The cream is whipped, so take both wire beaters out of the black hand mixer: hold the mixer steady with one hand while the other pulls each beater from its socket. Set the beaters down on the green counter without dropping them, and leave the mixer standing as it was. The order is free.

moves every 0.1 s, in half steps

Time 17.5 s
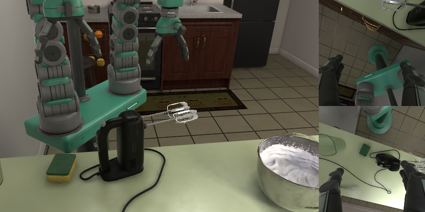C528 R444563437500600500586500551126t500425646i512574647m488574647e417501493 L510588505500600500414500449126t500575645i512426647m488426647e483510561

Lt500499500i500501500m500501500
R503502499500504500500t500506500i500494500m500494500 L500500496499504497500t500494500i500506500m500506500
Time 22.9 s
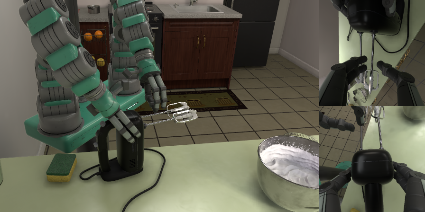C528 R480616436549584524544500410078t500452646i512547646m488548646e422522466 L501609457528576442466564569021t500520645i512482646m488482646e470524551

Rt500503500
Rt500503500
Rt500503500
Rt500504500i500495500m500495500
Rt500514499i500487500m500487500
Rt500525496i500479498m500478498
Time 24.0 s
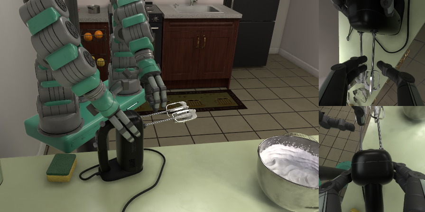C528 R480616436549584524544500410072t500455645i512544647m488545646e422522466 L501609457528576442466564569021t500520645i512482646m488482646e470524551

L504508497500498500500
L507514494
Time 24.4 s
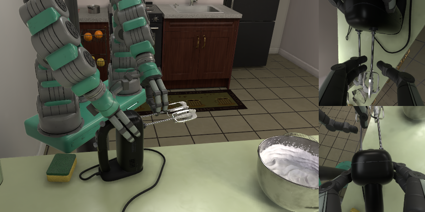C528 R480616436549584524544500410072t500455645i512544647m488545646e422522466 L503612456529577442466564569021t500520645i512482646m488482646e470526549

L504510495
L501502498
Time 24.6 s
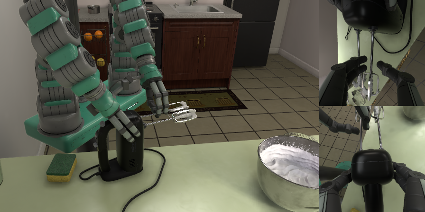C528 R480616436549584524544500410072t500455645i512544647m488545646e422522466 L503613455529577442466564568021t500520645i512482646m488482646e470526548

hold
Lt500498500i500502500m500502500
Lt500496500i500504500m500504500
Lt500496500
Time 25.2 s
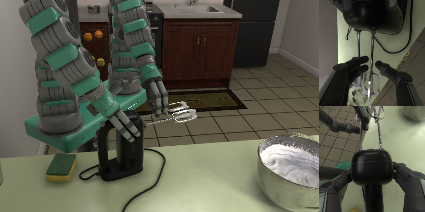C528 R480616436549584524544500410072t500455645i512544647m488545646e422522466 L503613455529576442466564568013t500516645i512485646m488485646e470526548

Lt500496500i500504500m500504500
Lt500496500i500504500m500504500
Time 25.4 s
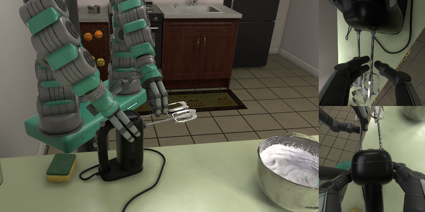C528 R480616436549584524544500410072t500455645i512544647m488545646e422522466 L503613455529576442466564568009t500513645i512488646m488488646e470526548

Lt500496500i500504500m500504500
Lt500496500i500504500m500504500
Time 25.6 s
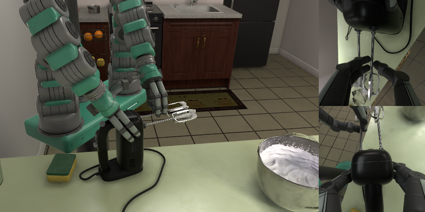C528 R480616436549584524544500410072t500455645i512544647m488545646e422522466 L503613455529576442466564568004t500511646i512490647m488490647e470526548

Lt500501500i500499500m500502500
Lt500495497i500504498m500504498
Lt500488494i500509496m500509496
Lt500484492i500513494m500512494
hold
Lm500512495
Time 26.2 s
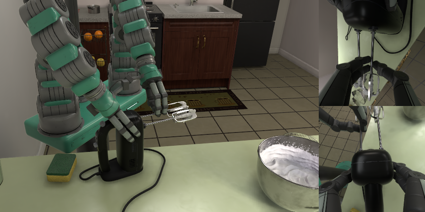C528 R480616436549584524545500411072t500455645i512544647m488545646e422522466 L503613455529576442466564568001t500509644i512491646m488491646e470526548

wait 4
L505500503
L509500504
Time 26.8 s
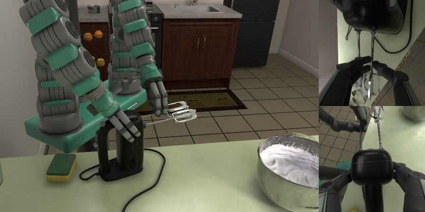C528 R480616436549584524545500410072t500455645i512544647m488545646e422522466 L503613455528576442466565568001t500509644i512491646m488491646e470526548

L512500508
L515500509
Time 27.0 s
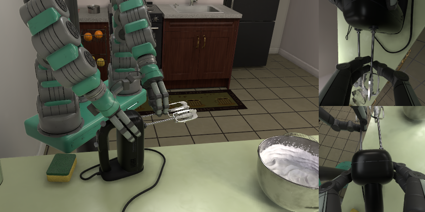C528 R481616437549584524544500410072t500455645i512544647m488545647e422522466 L504613456528576442466565568001t500509644i512491646m488491646e471526548

L526500515
L532500517
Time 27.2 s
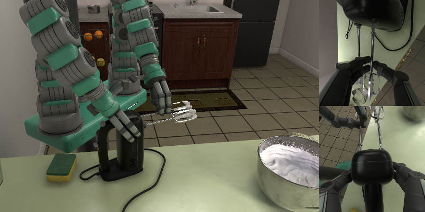C528 R480616436549584524544500410072t500455645i512544647m488545646e422522466 L507613457528576442466565568001t500509644i512491646m488491646e473526549

L532500517
L526500515
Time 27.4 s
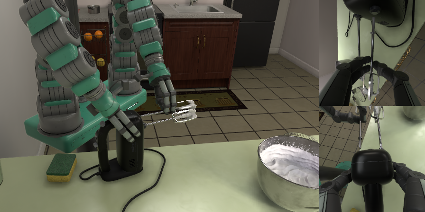C528 R480616436549584524544500410072t500455645i512544647m488545646e422522466 L510613459528576442466565568001t500509644i512491646m488491646e476526551

L516502508
hold
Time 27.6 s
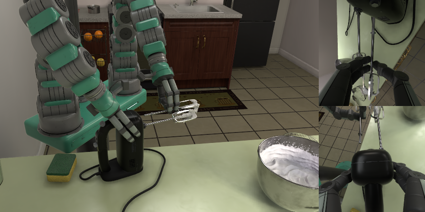C528 R480616436549584524544500410072t500455645i512544647m488545646e422522466 L512613460528576442466565568001t500509644i512491646m488491646e478526552

L500500500
Le504500502
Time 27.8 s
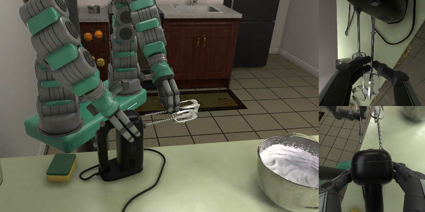C528 R480616436549584524544500410072t500455645i512544647m488545646e422522466 L512613460528576442466565568001t500509644i512491646m488491646e478526552

hold
hold
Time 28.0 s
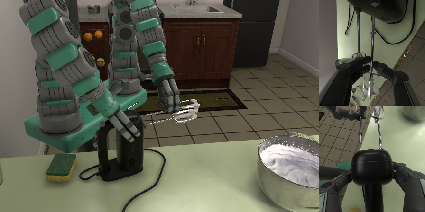C528 R480616436549584524544500410072t500455645i512544647m488545646e422522466 L512613460528576442466564568001t500509644i512491646m488491646e479526552

L509488504503500499500
L520472509506502501500
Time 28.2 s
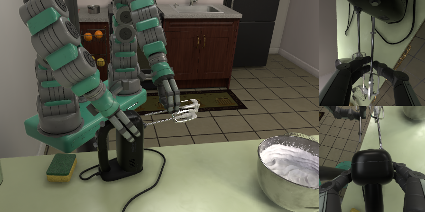C528 R480616436549584524544500410072t500455645i512544647m488545646e422522466 L513612460529577443466564569001t500509644i512491646m488491646e479525552

L537452511511504501500
L551440509515504501500
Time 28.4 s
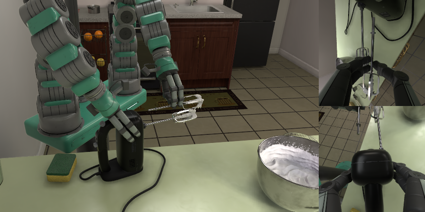C528 R480616436549584524544500410072t500455645i512544647m488545646e422522466 L517607462527579445467561572001t500509644i512491646m488491646e484524555

L562448490520506500500
L567466470524508500500
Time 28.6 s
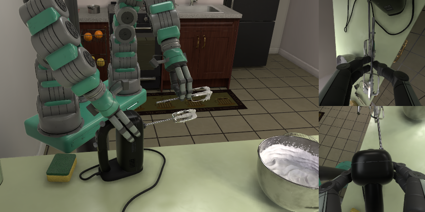C528 R480616436549584524544500410072t500455645i512544647m488545646e422522466 L523601461526583450468556577001t500509644i512491646m488491646e491523554

L562488452524506500500
L554502441522506499500
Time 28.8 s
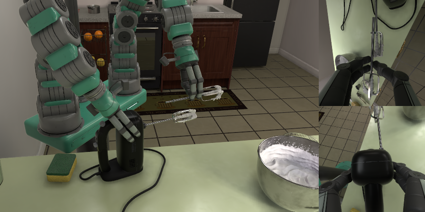C528 R480616436549584524544500410072t500455645i512544647m488545646e422522466 L530600457523587458470548582001t500509644i512491646m488492646e497525546

L547508438519506498500
L542510444516506499500
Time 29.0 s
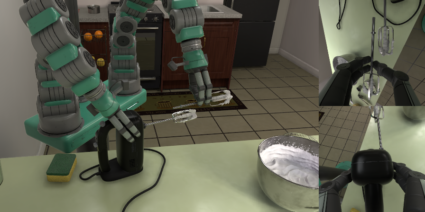C528 R480616436549584524544500410072t500455645i512544647m488545646e422522466 L534601452522590462472543586001t500509644i512491646m488491646e499529535

L537510449514504498500
L534510452514504498500
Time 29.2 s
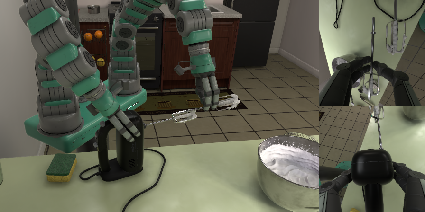C528 R480616436549584524544500410072t500455645i512544647m488545646e422522466 L539602445521592469474536589001t500509644i512491646m488491646e500534526

L531518457513504500500
L527526462513504500500e509550425
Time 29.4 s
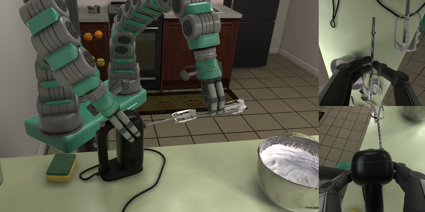C528 R480616436549584524544500410072t500456645i512544647m488545646e422522466 L543604441521594473475532592001t500509644i512491646m488491646e500540516

L527532466513504500500e515552430
L526536468513506500500e521562432
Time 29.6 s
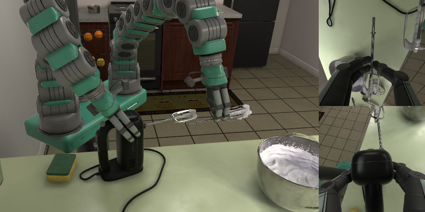C528 R480616436549584524544500410072t500456645i512544647m488545646e422522466 L545606438521595477476528593001t500509644i512491646m488491646e502546508

R500500500 L521552470511506501500e519564445
L517576477509504500500
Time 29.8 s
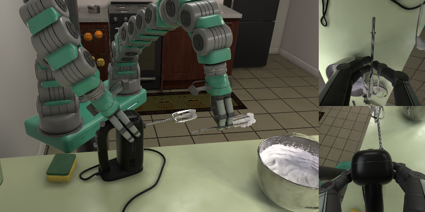C528 R480616436549584524544500410072t500456645i512544647m488545646e422522466 L548612434520596482479522595001t500509644i512491646m488491646e504553501

L511590485507502499500m500512494
L505596494504502500500
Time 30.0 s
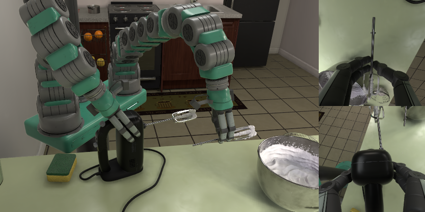C528 R480616436549584524544500410072t500455645i512544647m488545646e422522466 L549622432520597484480520596001t500509644i512491646m488491646e505559498

L500594500504502500500
L500588500504502500500
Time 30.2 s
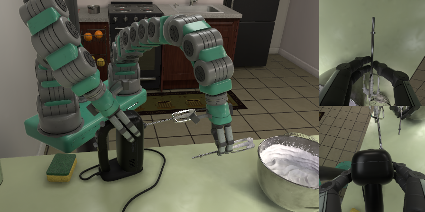C528 R480616436549584524544500410072t500455645i512544647m488545646e422522466 L549633432519597486480518596000t500509644i512491646m488492646e506562497

L500574500
L500552500502500501500
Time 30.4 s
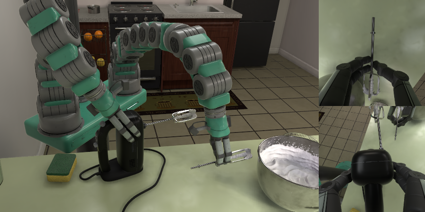C528 R480616436549584524544500410072t500456645i512544647m488545646e422522466 L550641432519597488481516597001t500509644i512491646m488492646e507565496

L499534502
L500522500
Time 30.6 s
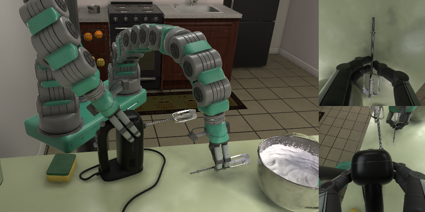C528 R480616436549584524544500410072t500455645i512544647m488545646e422522466 L549645432519598488481515597001t500509644i512491646m488492646e507567496

L500516500
L500514500
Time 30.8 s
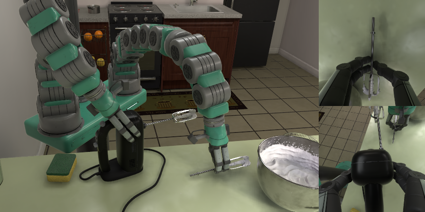C528 R480616436549584524544500410072t500455645i512544647m488545646e422522466 L549647432519597488481516597001t500509644i512491646m488492646e507567496

L500510500
hold
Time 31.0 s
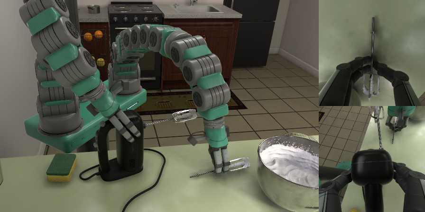C528 R480616436549584524544500410072t500455645i512544647m488545646e422522466 L550649432519597488481516597000t500509644i512491646m488492646e508568496

hold
Lt500488494i500510496m500511495
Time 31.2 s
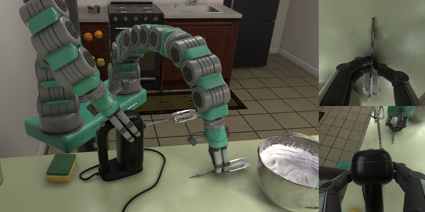C528 R480616436549584524544500410072t500455645i512544647m488545646e422522466 L550649432519597488481516597000t500509644i512491646m488492646e508568496

L500502500t500494498i500505498m500505498
Lt500501500i500499500m500499500
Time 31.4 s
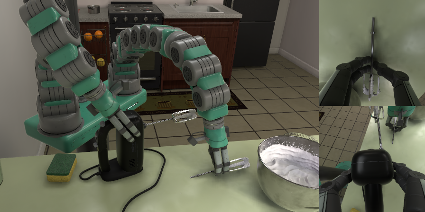C528 R480616436549584524544500410072t500455645i512544647m488545646e422522466 L549649432519597488481516597001t500509644i512491646m488492646e508568496

hold
Lt500502500i500498500m500498500
L500498500t500502500i500498500m500498500
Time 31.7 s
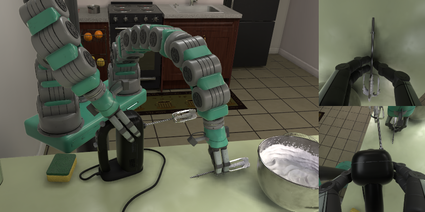C528 R480616436549584524544500410072t500455645i512544647m488545646e422522466 L549649432519597488481516597005t500511645i512489646m488489646e508568496

L500484500t500504500i500496500m500496500
L500464500t500507500i500493500m500493500
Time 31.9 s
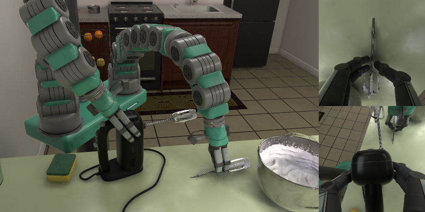C528 R480616436549584524544500410072t500455645i512544647m488545646e422522466 L549647432519597488481516597008t500513645i512488646m488488646e507567496

L497438501t500507500m500493500
L497418501498500499500
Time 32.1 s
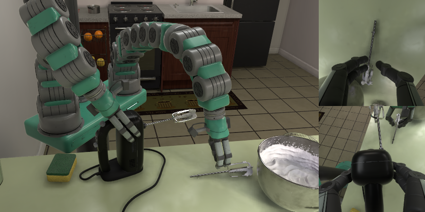C528 R480616436549584524544500410072t500455645i512544647m488545646e422522466 L549639432519597488481516597018t500518645i512483646m488483646e507565496

L495404502496498498500
L493398506496498500500t500501501
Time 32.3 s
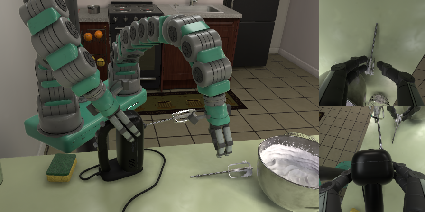C528 R480616436549584524544500410072t500455645i512544647m488545646e422522466 L548628433520597486480518596021t500519645i512482646m488482646e506560498

L492392503496498500500
L490396506496498500500e486478502
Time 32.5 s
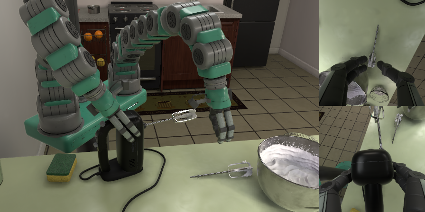C528 R480616436549584524544500410072t500455645i512544647m488545646e422522466 L548616433520597484479520596021t500520646i512482646m488481646e505556499

L481396507494498499500i500499501
L473404510494498499500
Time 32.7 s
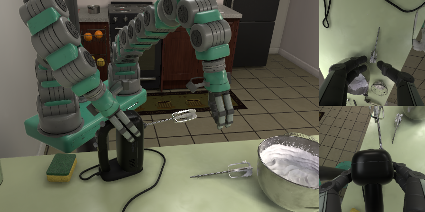C528 R480616436549584524544500410072t500455645i512544647m488545646e422522466 L545605434520596481479523595022t500520646i512481647m488481646e502553500

L474438512494498499500e487450532
L474472512491496500500
